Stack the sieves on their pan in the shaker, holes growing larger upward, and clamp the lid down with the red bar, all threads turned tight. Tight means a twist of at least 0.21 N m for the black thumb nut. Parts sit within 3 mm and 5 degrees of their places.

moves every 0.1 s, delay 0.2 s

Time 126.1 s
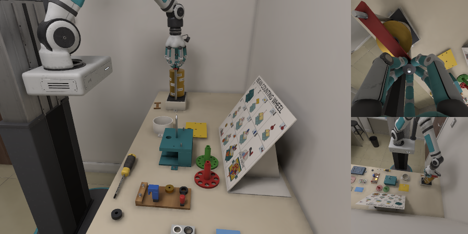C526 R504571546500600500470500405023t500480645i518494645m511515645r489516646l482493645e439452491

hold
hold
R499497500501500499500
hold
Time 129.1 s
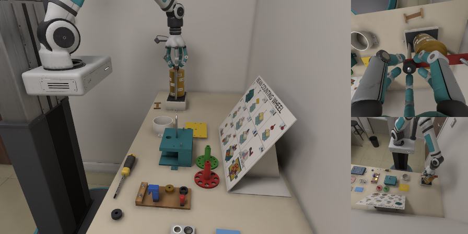C526 R504570547500600500582500557041t500472647i527491646m517523646r483523646l474492647e439452491

R499498499500449500500
R499499499500449500500
R498499499500449500500
R498499499500449500500
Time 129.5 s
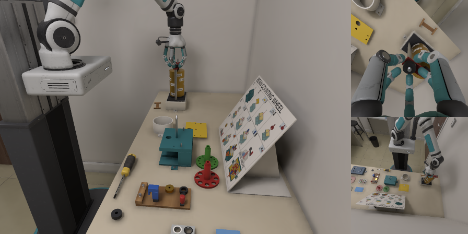C526 R504570547500600500518500598041t500472647i527491646m517523646r483523646l474492647e439452491

R499499499500449500500
R499499499500449500500
R499499499500449499500
R499499499500449499500
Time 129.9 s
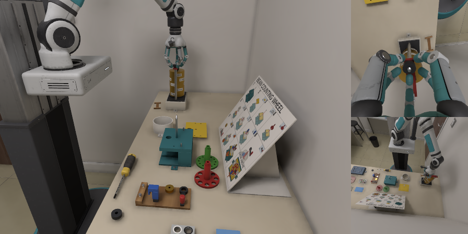C526 R504570547500600500443500582041t500472647i527491646m517523646r483523646l474492647e439452491

R499498499500449500500
R499499499500449500500
R499499499500453500500
R499499499500471500500
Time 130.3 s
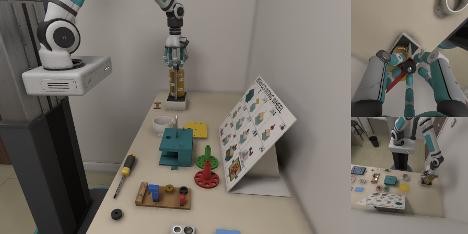C526 R504570547500600500402500518041t500472647i527491646m517523646r483523646l474492647e439452491

R499499499500490500500
hold
hold
Rt500502500i499501500r501499500l502500500
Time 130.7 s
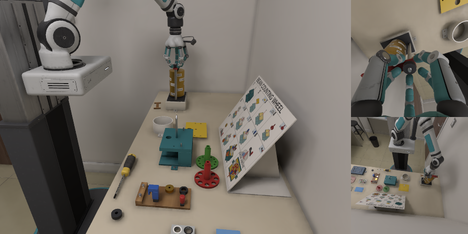C526 R504570547500600500402500482041t500472647i527491646m517523646r483523646l474492647e439452491

Rt500505500i496502500m498497501r503497500l505501500
R498498499501501500500t500506500m496494501
R498498499501502500500t500505500i496501500m497497500r502496500l505502500
R499499499500503500500t500505500i496501500m497495500r502496500l505502500
R499499499500507500500t500501500i496501500m498497500r502496500
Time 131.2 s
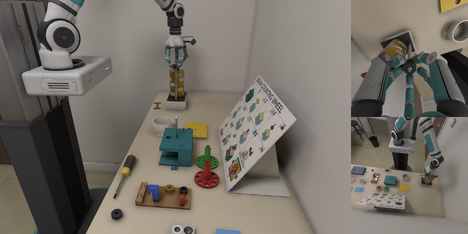C526 R503570547500600500401500483032t500477647i523493646m514519647r486520646l478493647e439451491

R499499499500524500500t500502499i499500499m499499499r501500499l501501499
R499499499500542500500t500507496i492502496m494493495r505494496l508503495
R499499499500550500500t500512493i486505492m490488491r508488492l515504491
R499499499500551500500t500514492i483507489m489485489r510485490l519504489
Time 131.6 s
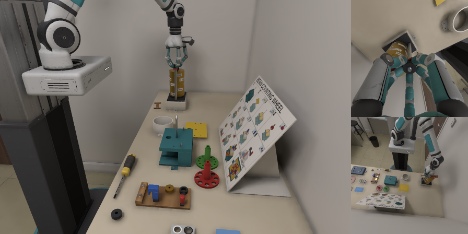C526 R504570547500600500402500519026t500479646i520492646m513517646r488518646l481495646e439452491

R499498499500551500500t500515492i481509488m487483488r511483489l521504488
R498498499500551500500t500516491i479509486m486482486r512482487l523505486
R498498499500551500500t500517491i478510486m485481486r513481487l524505485
R499498499500551500500i479510486l524504485
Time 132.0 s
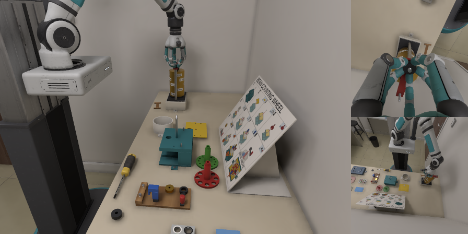C526 R504571547500600500444500583023t500481645i518493645m511515645r488515645l482495645e439452491

R499497499500551500500m486481486r514482487
R499498499500551500500
R499498499500551500500t500515491i481510488m487482487r513483488l522503487
R499498500500551500500i482510488m487483487r512484488
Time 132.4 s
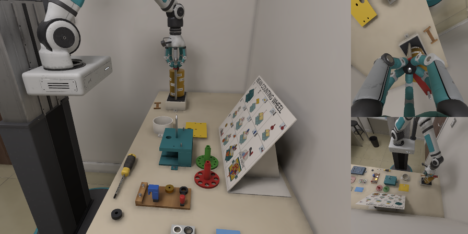C526 R504571546500600500519500598022t500481646i518493645m511516645r488515645l482495645e439452491

R499498500500551500500t500514492i482510489m488484488r512485489l521502488
R499497499501551500500i483510489
R499498499501551500500m488484489r511485489
R499498500500551500500
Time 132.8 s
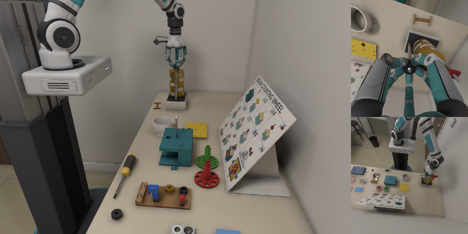C526 R504571546500600500583500556023t500481646i519493645m511516645r488515645l482495645e439452491

R499497500500551500500r511486490
R499497499500551500500
R499498499500551500500
R499498499500549499500
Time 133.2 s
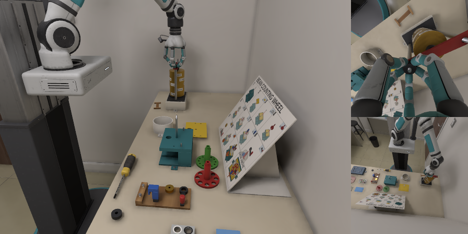C526 R504571546500600500598500481023t500481646i519493645m511516645r488515645l482495645e439452491

R499497499500538499500t500513492i483510489m489485489l520502488
R499497499500527500500
R499497499501522500500
R499497499501520500500t500514493m488484489l521501488
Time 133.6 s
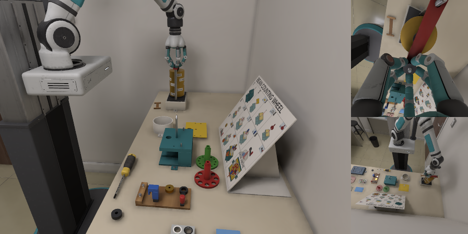C526 R504571547500600500571500429023t500481645i519493645m512516645r488516645l482495645e439452491

R499497499500520500500t500515492i482511487m487483487r512484488l522501487
R499497499500521500500
R499497499500521500500
R500497499500521500500t500514492i483513488m486485488r510484489l522499488
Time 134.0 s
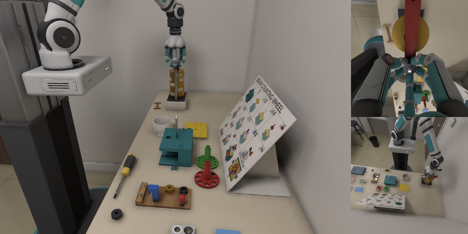C526 R503571547500600500546500411023t500481646i519492645m512515645r489516645l482495645e439452491

R500497499500520499500
R500497499500521499500i484514488m485486488r508484490l522497488
R500497499500521500500
R500497499500520500500
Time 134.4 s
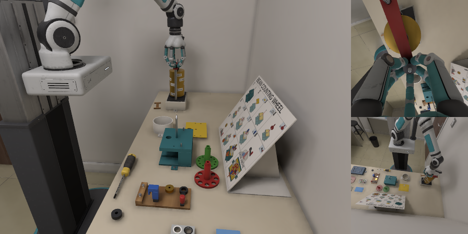C526 R503571547500600500516500401023t500481646i519491645m513514645r490516645l482496645e439452491

R500497499500515500500i483515488m484487488r507483490l522496488
R500497499500510500500
R500497499500509499500t500513493i483516488m482488489r505483491l522493488
R499499499500499500500
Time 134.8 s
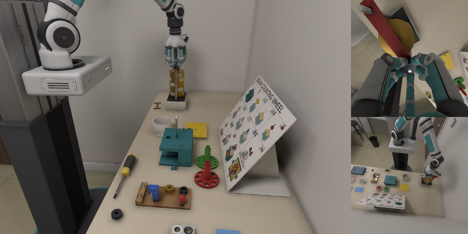C526 R503571547500600500494500400022t500481646i519491645m514514645r491517645l482497645e439452491

Ri484517488m482489489l523492488
Rm482489488r504482490l523492488
hold
hold
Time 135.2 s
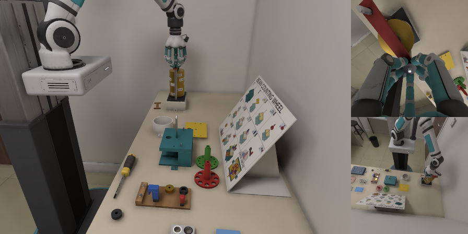C526 R503571547500600500496500400022t500481646i520494645m513514645r490516645l482496645e439452491

Rt500511494i487507492m486492492r505488493l517498491
Rt500504498i495502498m495497498r501496498l506498498
Rt500499500i500499500m500501500r500501500l500499500
Ri501499500l500499500
Rt500499500m500501500r499500500l500499500
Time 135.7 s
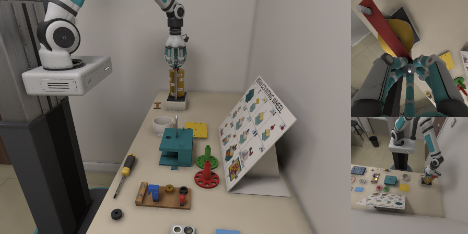C526 R504571547499600500496500400025t500479646i521497645m514515646r489518645l480497646e439452491

Rt500499500i501500500r499500500l500498500
Rt500497500i503499500m501503500r498502500l498498500
Rt500492500i507497500m503507500r495506500l493495500
Rt500489500i510494501m506512500r492509501l488493500
Rt500490500i510494501r492509501l488494500
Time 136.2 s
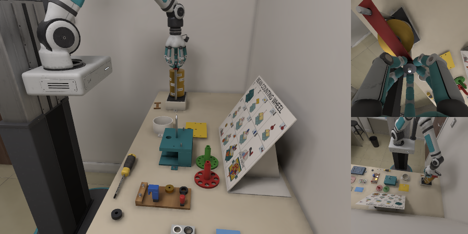C526 R504571547499600500495500400032t500476646i524496645m515518646r487520645l478494646e439452491

Ri506496501m504507501r495506501l492497500
Ri503498501l497499501
R499497499
R499487499t500499500m500501500
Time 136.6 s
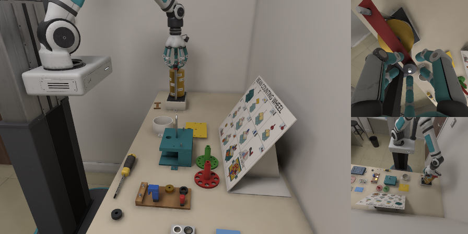C526 R504571547499600500495500400052t500466646i532490646m521527646r480528646l467489646e439452491

R498477498i500499500r499500500
R497475494500498500500
R497479489500496500500
R495486477500494500500
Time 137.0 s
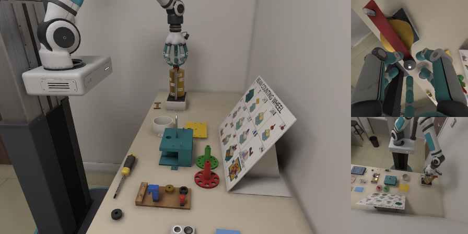C526 R503564546500600500496500400054t500465646i533490647m521528646r480528646l467489647e436449488

R491493465500492500500
R489498455500489500500
R488502449500487500500
R487505447500486500500
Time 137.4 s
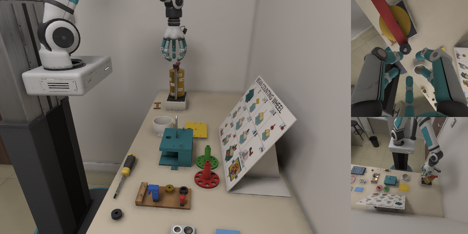C526 R501560534500600500507500400054t500465646i533489647m521528646r479528646l467489647e430444480

R487508447500485500500
R488509448499483500500
R488510448499482500500
R488511448499482500500
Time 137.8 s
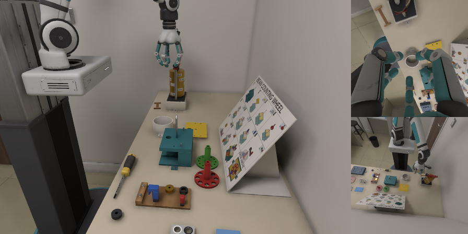C526 R496563511500600501529501404054t500465646i533489647m521528646r479528646l467489647e423440470

R488511448499482500500
R488511448500481500500
R487512448500480500500
R487512448499480500500
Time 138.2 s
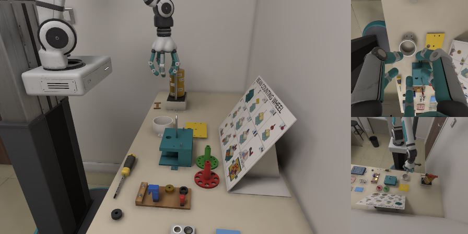C526 R491568488500600500555500416054t500465646i533489647m521528646r479528646l467489647e418438463

R488513449499480500500
R489513449499479500500
R489513448499479500500
R488514448499479500500
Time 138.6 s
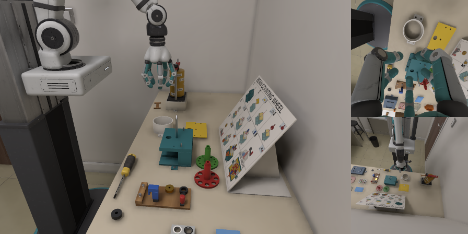C526 R486574465500600500578501437054t500465646i533489647m521528646r479528646l467489647e416438459

R488514449499479500500
R488514449499479500500
R489514448499479500500
R490515448499480500500
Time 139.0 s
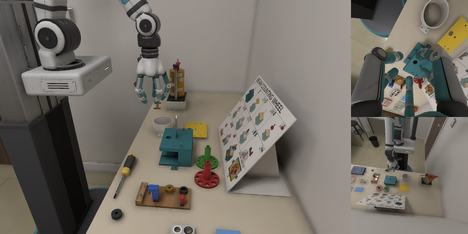C526 R480581440500600500595500469054t500465646i533489647m521528646r479528646l467489647e419438454

R489515449499480500500
R489515449499480500500
R489515448499481500500
R489515448499481500500
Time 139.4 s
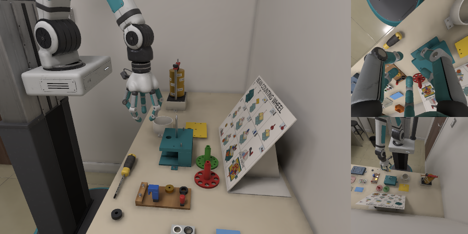C526 R476587420500600501600500495054t500465646i533489647m521528646r479528646l467489647e425441445

R489515449499482500500
R489516449499483500500
R489516449499483500500
R489516449499484500500
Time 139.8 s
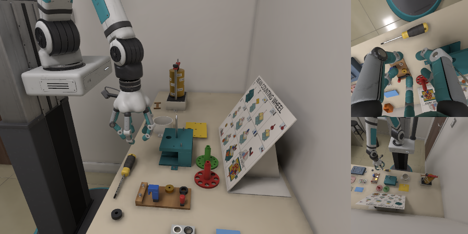C526 R471594398500600501597500523054t500465646i533489647m521528646r479528646l467489647e430446431

R489516449499485500500
R490515450499486500500
R491514453499488500500
R492512464499492500500
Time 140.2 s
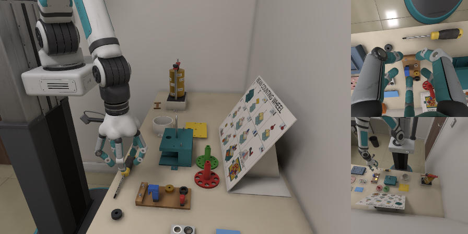C526 R466601375501600501589499546054t500465646i533489647m521528646r479528646l467489647e432454416

R494508476499495500500
R497503488499497500500
hold
hold
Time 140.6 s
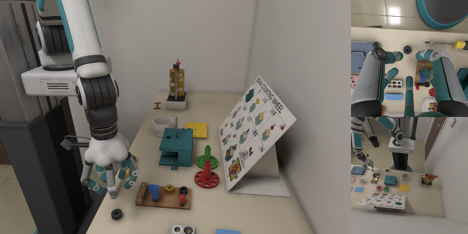C526 R463606361501600501583499556054t500465646i533489647m521528646r479528646l467489647e432459408

R500499501
hold
hold
R500499501
R501499502
